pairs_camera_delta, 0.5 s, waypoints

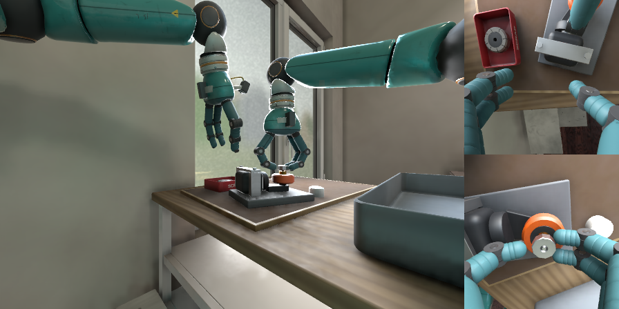R 121 39 430, 1 100 0, 97 -1 24, 27, tips 0 -24 130, 12 20 131, -12 19 131. L -15 -28 407, 13 95 27, 50 17 -85, 64, tips 0 41 146, 12 -40 146, -12 -41 147. Base. Head 8 0. Camera 114, 0 -100 0

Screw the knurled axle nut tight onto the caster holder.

R: position x=+2 y=+0 z=-1 rotation rx=-0.6 ry=-64.0 rz=-0.1 grip=+3 thumb thumb_x=+0 thumb_y=+1 thumb_z=+0 index index_x=+0 index_y=+3 index_z=-1 middle middle_x=+0 middle_y=+5 middle_z=-1 | L: position x=+0 y=+0 z=+0 grip=+1 thumb thumb_x=+0 thumb_y=+0 thumb_z=+0 index index_x=+0 index_y=+0 index_z=+0 middle middle_x=+0 middle_y=+0 middle_z=+0 | base forward=+0 left=+0 turn_left=+0.0
